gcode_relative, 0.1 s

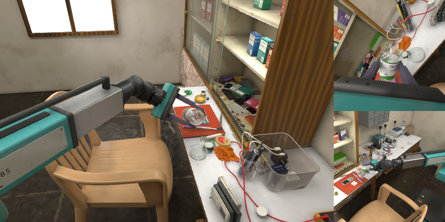R 698 532 843, 84 -3 -55, -50 -44 -75, 61. Camera 485 -172 1349, 12 83 -55, 99 -14 0

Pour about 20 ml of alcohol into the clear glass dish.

G91 G1 X0.2 Y1.4 Z-1.7 A1.0 B-0.3 C0.4 S53.0
